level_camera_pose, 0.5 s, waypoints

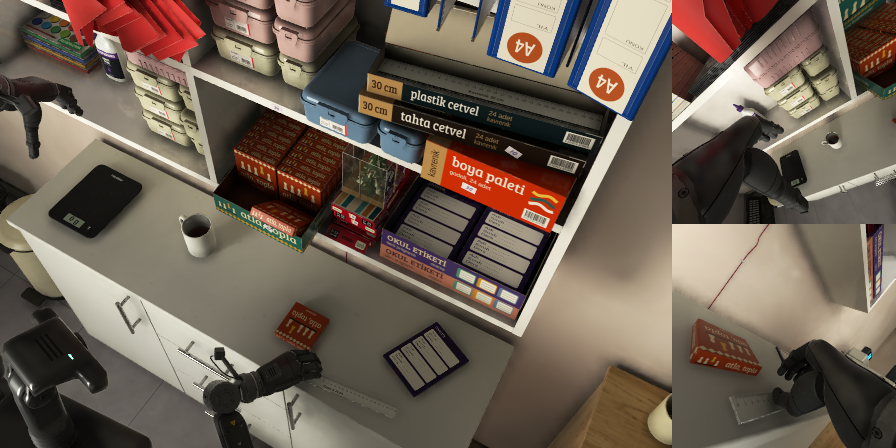R -65 1446 637, 58 76 29, 68 -65 34, 20, tips 16 32 123, 21 67 126, 4 67 125, -12 68 122, -28 70 109. L -505 863 835, 0 100 0, -42 0 -91, 96, tips 15 12 123, 21 -106 124, 4 -106 125, -13 -107 122, -28 -104 102. Camera 1470, 0 81 59, 100 0 0
R484861409558576529568435534020t500500500i500500500m500500500r500500500l500500500 L374716459500600500458500409096t500500500i500500500m500500500r500500500l500500500

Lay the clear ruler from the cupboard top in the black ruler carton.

R476858407557577530568436536035t499485502r500501500
